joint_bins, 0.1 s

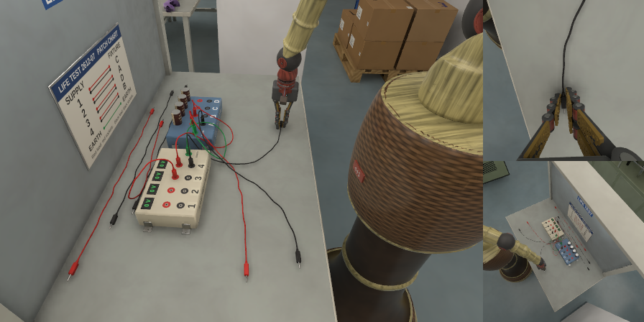R joints 58 31 69 61 -12 16 58, 300 -455 21, -2 -9 -100, 97 -23 0, 11. Torso joints 409. Base. Camera 553 519 730, -7 -73 -68, -100 9 0

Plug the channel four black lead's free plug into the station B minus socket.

129 124 125 133 137 130 119 0 128 128 128 128
